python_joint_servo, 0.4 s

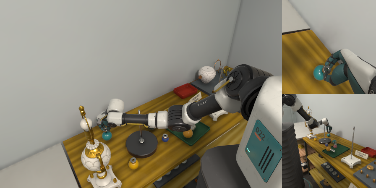R joints 24 29 60 7 -54 33, 522 -543 83, 1 0 -100, 76 -65 0, 23, tips 15 25 124, 24 64 126, 6 63 126, -10 43 56, -22 42 51. Torso joints 443. Base. Camera 327 235 855, -2 -82 -58, -100 7 -6
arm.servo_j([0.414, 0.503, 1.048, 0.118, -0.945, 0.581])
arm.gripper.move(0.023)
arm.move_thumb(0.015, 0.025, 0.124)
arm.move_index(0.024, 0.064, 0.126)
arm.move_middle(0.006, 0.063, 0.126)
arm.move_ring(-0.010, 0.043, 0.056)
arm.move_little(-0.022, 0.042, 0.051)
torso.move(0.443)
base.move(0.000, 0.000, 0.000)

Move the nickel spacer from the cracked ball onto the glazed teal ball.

arm.servo_j([0.424, 0.488, 0.992, 0.104, -0.896, 0.580])
arm.gripper.move(0.008)
arm.move_thumb(0.016, 0.038, 0.121)
arm.move_index(0.023, 0.058, 0.123)
arm.move_middle(0.006, 0.058, 0.124)
arm.move_ring(-0.010, 0.043, 0.055)
arm.move_little(-0.021, 0.042, 0.051)
